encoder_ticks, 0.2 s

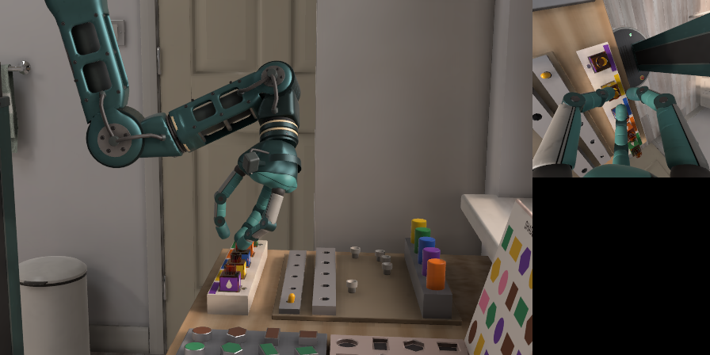R joints -6 6 109 -37 -111 -148, 344 -38 97, -44 -9 -89, -61 76 23, 22, tips 0 -20 153, 16 9 153, -17 10 153. Torso joints 704. Base. Camera 471 -1232 422, -7 98 -19, 100 7 0
1976,2117,3284,1633,790,366,22,0,-20,153,16,9,153,-17,10,153,704,0,0,2048

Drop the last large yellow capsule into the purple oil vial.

1975,2132,3291,1627,772,352,21,0,-20,152,16,9,153,-16,9,153,704,0,0,2048
